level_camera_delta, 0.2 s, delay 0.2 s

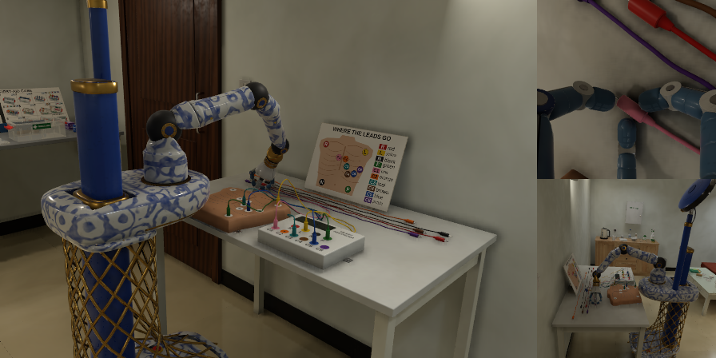R -37 606 1942, -38 85 36, 62 52 -58, 24, tips 0 -20 133, 17 11 133, -18 11 133. Base. Camera 614, 1 28 96, 100 -3 0

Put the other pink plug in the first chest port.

R501502498504500504499t500500500i500500500m500499500 B500500500
